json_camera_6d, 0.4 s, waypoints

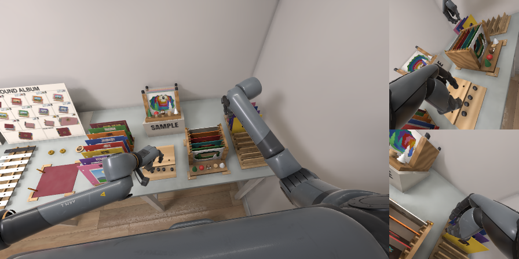R 168 -76 765, 3 72 70, -15 -69 71, 13, tips 16 32 124, 25 62 125, 6 61 124, -13 41 66. L -170 150 674, 1 57 82, -45 73 -51, 12, tips 17 -26 123, 25 -67 124, 6 -43 74, -13 -40 66. Base. Head -8 55. Camera 776, 0 -57 -82
{"right": {"position": [0.168, -0.076, 0.765], "rotation": [-0.989, 0.123, -0.085, -0.146, -0.688, 0.711], "gripper": 0.013, "thumb": [0.016, 0.032, 0.124], "index": [0.025, 0.062, 0.125], "middle": [0.006, 0.061, 0.124], "ring": [-0.013, 0.041, 0.066]}, "left": {"position": [-0.170, 0.150, 0.674], "rotation": [0.894, 0.364, -0.262, -0.448, 0.734, -0.509], "gripper": 0.012, "thumb": [0.017, -0.026, 0.123], "index": [0.025, -0.067, 0.124], "middle": [0.006, -0.043, 0.074], "ring": [-0.013, -0.040, 0.066]}, "base": [0.000, 0.000, 0.000], "head": [-0.138, 0.960]}

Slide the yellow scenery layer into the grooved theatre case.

{"right": {"position": [0.285, -0.092, 0.813], "rotation": [-0.989, 0.124, -0.084, -0.150, -0.802, 0.579], "gripper": 0.013, "thumb": [0.016, 0.032, 0.124], "index": [0.025, 0.062, 0.125], "middle": [0.006, 0.062, 0.124], "ring": [-0.013, 0.041, 0.066]}, "left": {"position": [-0.169, 0.150, 0.674], "rotation": [0.894, 0.364, -0.262, -0.448, 0.734, -0.510], "gripper": 0.013, "thumb": [0.017, -0.026, 0.123], "index": [0.025, -0.067, 0.124], "middle": [0.006, -0.043, 0.075], "ring": [-0.013, -0.040, 0.066]}, "base": [0.000, 0.000, 0.000], "head": [-0.138, 0.959]}
